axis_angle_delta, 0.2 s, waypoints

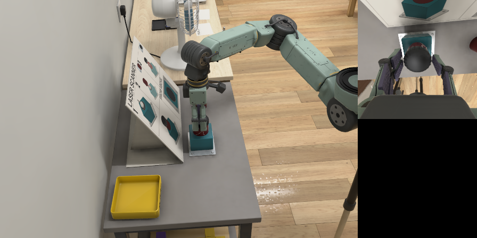R 685 30 116, 0 0 -100, 21 -98 0, 65. Base. Camera 438 976 954, 24 -72 -65, -96 -26 -7

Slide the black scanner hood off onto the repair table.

position: 0.0 0.0 0.0; rotation: 0.00 0.00 -1.00 27.0
base: 0.0 0.0 0.0
